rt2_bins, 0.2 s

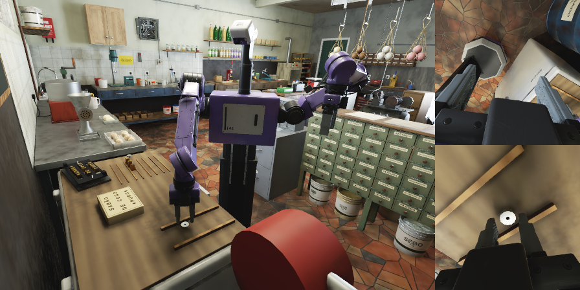R 593 -190 54, 0 0 -100, 24 -97 0, 35. L 400 290 338, 1 0 -100, 87 -50 1, 94. Base. Camera 1220 -46 562, -93 -6 -36, -8 100 3

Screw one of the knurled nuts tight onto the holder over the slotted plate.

0 128 128 126 128 128 186 161 128 128 128 128 128 128 0 128 128 128
